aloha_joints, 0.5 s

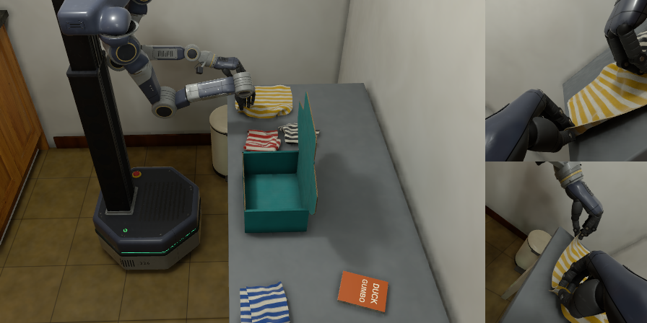R joints -27 26 27 79 29 -98 -83, 465 -31 838, 4 5 -100, 1 100 5, 0, tips 16 44 122, 21 58 124, 4 57 124, -13 55 122, -28 57 109. L joints 29 -22 -26 107 14 -22 -25, 463 148 840, 50 -5 -87, -86 7 -50, 0, tips 14 -39 125, 21 -51 126, 4 -50 126, -12 -47 122, -28 -48 110. Torso joints 611. Base. Camera 455 -1609 2044, 1 72 -69, 100 -1 0
[0.499, -0.386, -0.448, 1.865, 0.242, -0.376, -0.439, 0.00, 0.014, -0.039, 0.125, 0.021, -0.051, 0.126, 0.004, -0.050, 0.126, -0.012, -0.047, 0.122, -0.028, -0.048, 0.110, -0.469, 0.460, 0.474, 1.383, 0.498, -1.705, -1.448, 0.00, 0.016, 0.044, 0.122, 0.021, 0.058, 0.124, 0.004, 0.057, 0.124, -0.013, 0.055, 0.122, -0.028, 0.057, 0.109, 0.611, 0.000, 0.000, 0.000]

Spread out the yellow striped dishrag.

[0.410, -0.439, -0.361, 1.858, 0.310, -0.310, -0.498, 0.00, 0.017, -0.058, 0.119, 0.020, -0.041, 0.122, 0.004, -0.045, 0.123, -0.012, -0.047, 0.122, -0.028, -0.048, 0.110, -0.493, 0.405, 0.473, 1.410, 0.505, -1.693, -1.416, 0.01, 0.016, 0.048, 0.119, 0.021, 0.054, 0.123, 0.004, 0.056, 0.123, -0.013, 0.055, 0.122, -0.028, 0.057, 0.109, 0.611, 0.000, 0.000, 0.000]
